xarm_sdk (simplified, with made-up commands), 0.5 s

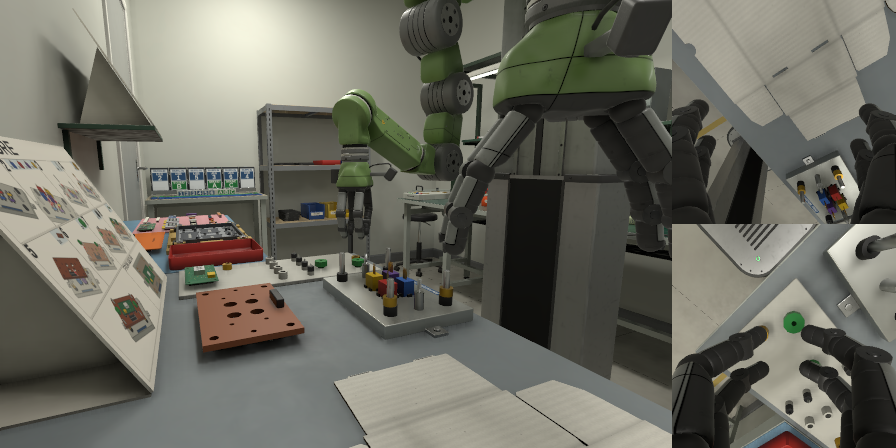R 314 -132 86, 0 1 -100, 65 76 1, 29, tips 18 -22 147, 18 23 146, -18 22 146, -18 -23 146. L 404 398 174, 0 0 -100, 83 -56 0, 126, tips 18 74 147, 18 -74 147, -18 -74 147, -18 74 147. Base. Camera 661 585 228, -38 -91 -16, -92 39 -1
right.set_servo_cartesian([313.8, -131.6, 85.9, 179.4, -0.6, 139.2])
right.set_gripper_position(196)
right.move_thumb(18.1, -22.1, 146.9)
right.move_index(18.4, 23.0, 146.4)
right.move_middle(-18.4, 22.1, 146.3)
right.move_ring(-18.4, -22.7, 146.4)
left.set_servo_cartesian([403.7, 397.6, 173.9, 179.8, 0.0, 56.1])
left.set_gripper_position(850)
left.move_thumb(18.4, 74.0, 146.6)
left.move_index(18.4, -74.1, 146.5)
left.move_middle(-18.4, -74.1, 146.5)
left.move_ring(-18.4, 74.1, 146.5)
base.move(0.0, 0.0, 0.0)

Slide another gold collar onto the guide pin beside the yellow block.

right.set_servo_cartesian([311.6, -173.2, 47.8, 180.0, 0.2, 129.7])
right.set_gripper_position(199)
right.move_thumb(18.1, -22.2, 146.9)
right.move_index(18.4, 23.7, 146.8)
right.move_middle(-18.4, 21.7, 146.1)
right.move_ring(-18.4, -22.7, 146.3)
left.set_servo_cartesian([403.8, 397.7, 173.8, 179.8, 0.0, 56.1])
